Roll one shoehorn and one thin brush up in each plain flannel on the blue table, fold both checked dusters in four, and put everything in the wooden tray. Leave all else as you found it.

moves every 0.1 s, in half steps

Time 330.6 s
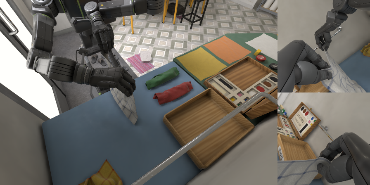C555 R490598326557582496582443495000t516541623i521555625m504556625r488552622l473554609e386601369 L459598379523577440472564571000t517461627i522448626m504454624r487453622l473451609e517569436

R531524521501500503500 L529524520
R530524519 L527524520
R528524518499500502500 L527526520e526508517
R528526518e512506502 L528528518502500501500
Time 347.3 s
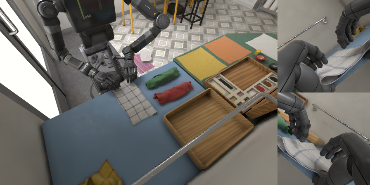C555 R462661376564564458554424464042t515518624i521574625m504575625r487572622l472575609e355653448 L481661388509564424493577564043t515485624i521428625m504428625r488429622l472428609e536619480

R495502502t500508499i500498500 L499500504t500497500i500501500m500503500r500502500l500501500
Rt500505499i500498500m500498500r500497500l500497500 Lt500495500i500502500
Rt499504500i500498500m500497500r500497500l500497500 Lt500495500
Ri500498500
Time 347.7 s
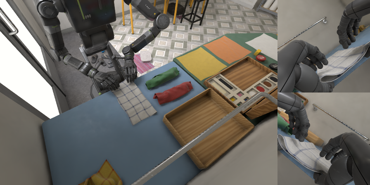C555 R461661376564565458554424464035t516522624i521571625m504572625r488569622l473571609e354653448 L481661388509564424493577564034t515480624i521430625m504431625r488431622l472429609e536619480

Ri500498500 Lt500498500i500499500
Rt500505500i500498500m500498500r500498500l500498500 Lt500496500i500502500m500502500r500506500l500506500
Ri500498500 Lt500493499i500504499m500503499
R501500498i500498500m500498500r500498500l500498500 L500498500e501494496
R500500500t499506499i500498500m500498500r500498500l500498500 L502500501t500493499i500504500m500503500r500503500l501503500
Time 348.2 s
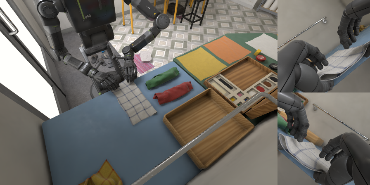C555 R461661376564565458554424464031t516523624i521568625m504570625r488567622l473569610e354653448 L481661388508564424493577564029t516477624i521433625m504433625r488436622l472434609e536618480

R498500499i500498500m500498500r500498500l500498500 L502500501i500502500m500502500
R498500499t499506499i500498500m500498500r500498500l500498500 L501500503t500495499i500502500m500502500r500502500l500502500
R498500499i500498500r500498500l500498500 Lt499495499i500502500m500502500r500503500l500502500
R497500501t499505499i500498500m500498500 L499500502t499495499i500502500m500502500l500502500
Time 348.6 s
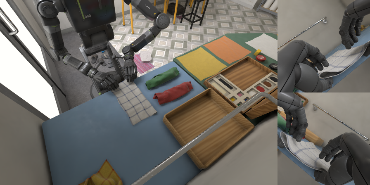C555 R461661377564565458554424464026t516526624i521566625m504568625r488564622l473566610e353653449 L481661389508564424493577564022t516472624i521436625m504436625r488438622l472436609e537618480

Ri500498500r500498500l500498500 Li500502500m500502500l500502500
Rt499504499m500498500 Lt500496500i500502500m500502500r500502500l500502500
Rt500504500i500498500r500498500l500498500 Li500502500m500502500l500502500
Lt500496500i500502500m500502500r500502500l500502500
Rm500499500 Lt500495499i500502500m500502500r500502500l500502500
Rt500505499i500498500m500498500r500498500l500498500 Lt500496499i500502500m500502500r500502500l500502500
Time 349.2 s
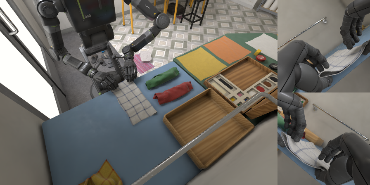C555 R460661377564565458554424465020t516529624i521563625m504565624r488561622l473564610e353653449 L481661390509564424493577564015t516470624i521440625m504439625r488442622l472440609e537618480

Rm500498500 Lt500495499i500502500m500502500r500502500l500502500
R501500498i500498500m500498500r500498500l500498500 L503500499i500502500m500502500r500502500l500502500
R498500499t500505499m500498500l500498500 L502500501t500495499
Ri500499500r500499500 Lt499495499i500502500m500502500r500502500l500502500
R498500499t499505499i500499500r500499500 L500500500t499495499
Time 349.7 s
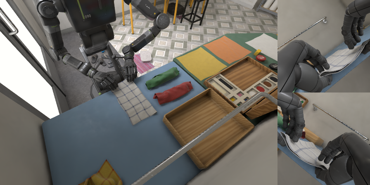C555 R460662377564565458554424464015t516532623i521561625m504563625r488559622l473561610e352652449 L481662390508564424493577564011t516467624i521442625m504442625r488445622l472443609e537618481

Ri500498500m500499500r500498500l500499500 L500500500t499495499m500502500r500502500
Rm500499500l500499500 Li500502500l500502500
Rm500499500 Lt499495499m500502499r500502500
Rt499504499m500499500r500499500l500499500
Ri500499500m500499500l500499500 Li500502500m500502500l501501500
Rm500499500r500499500 Lt499495499r500501500
Rm500499500l500499500 L503498499l500501500
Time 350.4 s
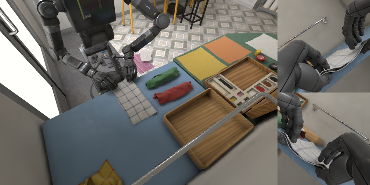C555 R460662377564565458554424464011t516534623i521558625m504560624r488557622l473559610e352652449 L481662390508564424493577564004t516465624i521446625m504445625r488448622l473446609e537619481

R501492496501500503500t499504499m500499500r500499500 L503492497502500501500t500495499m500502500r500502500l500502500
R502482494502498505500 L504482495506502500500t499495499i500501500
R503470491506494508500i500499500m500499500l500499500e514506490 L507470492513506500500l500502500
R505462487509492511500t499505499e521506482 L508460488516508501500t499494498i500502499m500502499r500501500
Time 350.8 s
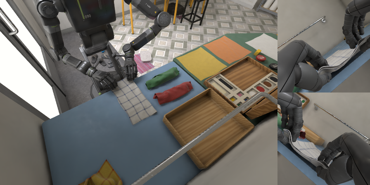C555 R460658376562567460557426464008t516536623i521558625m504559624r488556622l473558610e354653448 L481659390507568427494574567000t516462623i521446625m504447625r488450622l472448609e539615481

R506460487511492517500t500503500i500498500m500499500r500499500e526508473 L509458486518508502500t500495499i500503499r500502500l500501500
R507460486511492518500t500495502i500502501m500501501l499499500e528506463 L509460486519508500500t500498500i500502500m500501500l500501500
R508462484511492518500t500499502i500497501m500497501r500495500l499494500e531506453 L509462486521508501500
R510462484511492518500t500501502m500496501r500495500e531504445 L508462484521508501500m500501500l500501500
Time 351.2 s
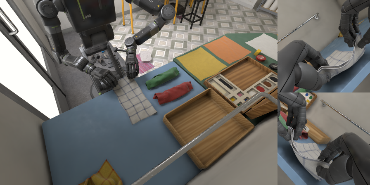C555 R461652374557576468566435463008t515536623i521557625m504559625r488555622l473557610e360654441 L483652388503576435497565576000t516461624i521446625m504447625r488451622l472449609e544605479

R511464480511492518500i500494500m500495500r500495500l500494500 L509464480522508499500t500497499i500503499m500502500r500501500l500501500
R513466479510492520500t500505500i500493499m500494500r500495500l501496500 L512466479523508500500
R515468475511492523500t500506500i500494499m500494500 L513468475525508500500l500501500e508424471
R515470474511494523500t499506500i500494499m500495500 L514470473526508498500t500496499m500502499
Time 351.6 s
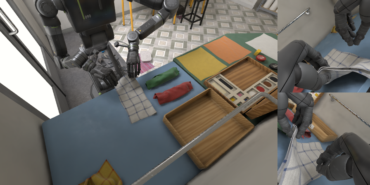C555 R464644370545587478578450463000t515539625i521551626m504552626r487548622l473550610e368653426 L486645383499587450502550587000t516462624i521447625m504448625r488452622l472450609e547591475

R515472474511494523500t500507500m500494500 L514472473526506498500t500495499i500503499
R517474476510492520500t500503499i500499500m500500499r500504500l500503499 L515474475523506500500t500493498i500504499m500502499
R513478479509494518500m500501499 L512478479520506498500t500496499i500503499
R510484484506496513500 L508482484515504499500t500496499r500501500
